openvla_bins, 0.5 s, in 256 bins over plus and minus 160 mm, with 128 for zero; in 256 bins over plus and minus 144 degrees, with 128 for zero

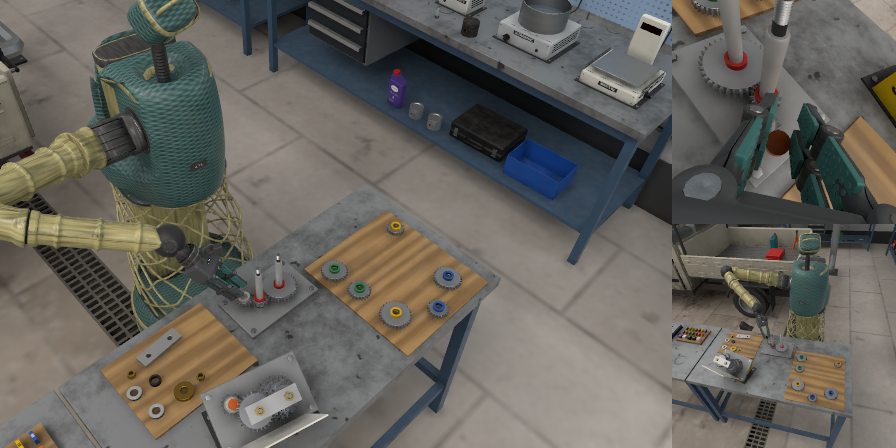R -279 178 1680, 66 58 47, -14 71 -69, 23. Base. Camera 1455, 5 -69 -72

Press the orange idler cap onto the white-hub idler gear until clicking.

148 121 139 128 124 124 28 128 128 128
